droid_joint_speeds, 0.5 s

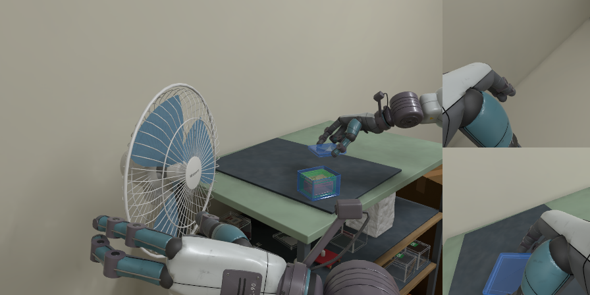R joints 116 95 -83 118 -129 37 -72, 724 -524 109, 56 49 -67, 67 -74 1, 53, tips 21 7 153, 21 107 154, 8 54 82. L joints 55 17 16 139 8 -63 86, 712 366 282, 92 -40 -2, -39 -89 -24, 119, tips 21 14 152, 30 -130 154, 6 -130 154. Torso joints 273. Base. Camera 420 722 537, 46 -83 -32, -88 -48 -3

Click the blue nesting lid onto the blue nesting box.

[0.00, 0.23, -0.05, 0.20, 0.27, -0.16, -0.34, 0.67, 0.000, 0.000, 0.000, 0.000, 0.000, 0.000, 0.000, 0.000, 0.000, -0.01, 0.00, 0.00, 0.00, 0.00, 0.01, 0.00, 0.00, 0.000, 0.000, 0.000, 0.000, 0.000, 0.000, 0.000, 0.000, 0.000, 0.003, 0.000, 0.000, 0.000]
